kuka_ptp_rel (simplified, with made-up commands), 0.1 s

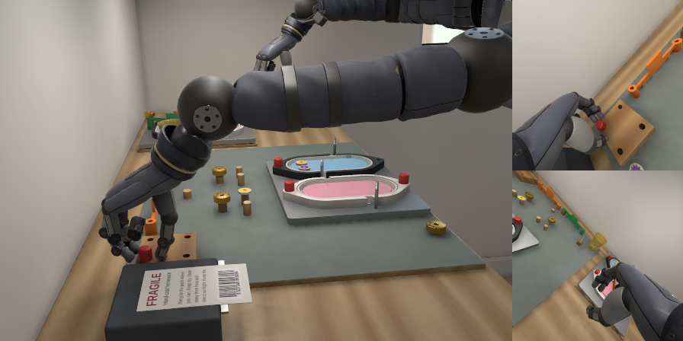R joints 87 81 -86 110 79 -56 18, 519 -371 146, 0 0 -100, 97 26 0, 34, tips 15 22 124, 24 71 126, 6 71 125, -10 40 66, -22 39 60. L joints 78 23 -76 30 84 -49 -12, 782 284 51, 0 0 -100, -97 26 0, 26, tips 15 -26 124, 24 -67 125, 6 -67 125, -10 -40 66, -21 -39 60. Torso joints 635. Base. Camera 682 869 360, -8 -94 -33, -99 10 -3

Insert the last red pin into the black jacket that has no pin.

R: GRIP(33.6)
L: PTP_REL {A1 -0.06, A2 -0.10, A3 0.04, A4 -0.20, A5 0.03, A6 0.06, A7 -0.13}
L: GRIP(20.8)
L: SET_thumb({thumb_x -0.3, thumb_y -3.5, thumb_z 0.0})
L: SET_index({index_x 0.0, index_y 4.1, index_z 0.0})
L: SET_middle({middle_x -0.5, middle_y 4.5, middle_z 0.6})
